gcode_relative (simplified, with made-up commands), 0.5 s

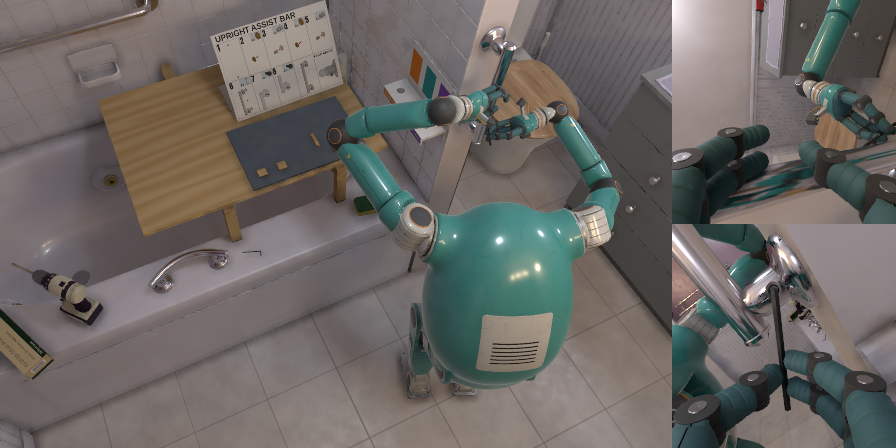R 465 -66 965, -32 94 -9, 82 23 -52, 0, tips 0 -8 145, 12 7 146, -12 8 146. L 396 -16 1185, 46 -80 -39, -19 34 -92, 22, tips 0 20 145, 12 -19 147, -12 -19 147. Base. Camera -680 500 2329, 52 -4 -85, -5 -100 2

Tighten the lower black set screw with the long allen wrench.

T1 G91 G1 X-22.8 Y-8.6 Z27.0 A-14.1 B32.3 C-4.1 S0.0
T2 G91 G1 X0.0 Y0.0 Z0.0 A0.0 B0.0 C0.0 S22.4
